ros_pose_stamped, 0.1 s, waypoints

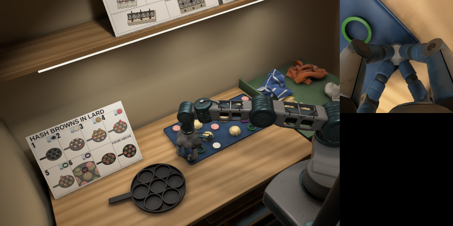R 506 300 30, 0 0 -100, 0 100 0, 17, tips 0 -17 157, 19 0 158, 0 18 158, -18 0 158. Base. Camera -227 685 1024, 69 -30 -66, -47 -88 -9
pose: {position: {x: 0.5061, y: 0.2999, z: 0.0303}, orientation: {x: 0.000, y: 1.000, z: 0.000, w: 0.000}}
gripper: {position: 0.0166}
thumb: {thumb_x: 0.0000, thumb_y: -0.0173, thumb_z: 0.1574}
index: {index_x: 0.0187, index_y: 0.0000, index_z: 0.1575}
middle: {middle_x: 0.0000, middle_y: 0.0183, middle_z: 0.1578}
ring: {ring_x: -0.0176, ring_y: 0.0000, ring_z: 0.1578}
base: {forward: 0.0000, left: 0.0000, turn_left: 0.000}

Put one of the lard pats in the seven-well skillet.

pose: {position: {x: 0.5061, y: 0.2999, z: 0.0323}, orientation: {x: 0.000, y: 1.000, z: 0.000, w: 0.000}}
gripper: {position: 0.0000}
thumb: {thumb_x: 0.0000, thumb_y: -0.0127, thumb_z: 0.1551}
index: {index_x: 0.0105, index_y: 0.0000, index_z: 0.1541}
middle: {middle_x: 0.0000, middle_y: 0.0095, middle_z: 0.1541}
ring: {ring_x: -0.0096, ring_y: 0.0000, ring_z: 0.1537}
